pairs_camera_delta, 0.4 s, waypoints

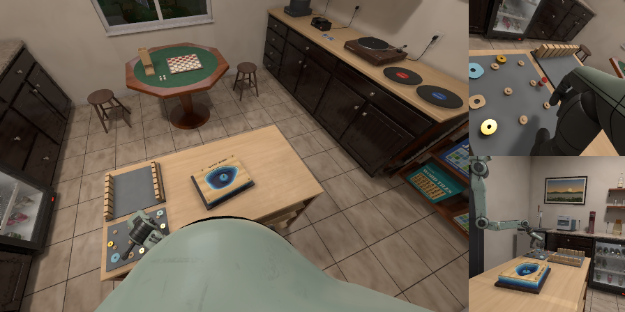R -424 351 844, 1 59 81, -78 -50 37, 30, tips 22 22 129, 22 90 130, 8 53 90, -13 48 80. Base. Camera 954, 0 -59 -80

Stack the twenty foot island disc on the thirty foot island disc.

position x=-119 y=+96 z=-38 rotation rx=-0.5 ry=-4.3 rz=-5.1 grip=+1 thumb thumb_x=+1 thumb_y=+0 thumb_z=+0 index index_x=+0 index_y=+1 index_z=+0 middle middle_x=+0 middle_y=+0 middle_z=+1 ring ring_x=+0 ring_y=+0 ring_z=+1 | base forward=+0 left=+0 turn_left=+0.0
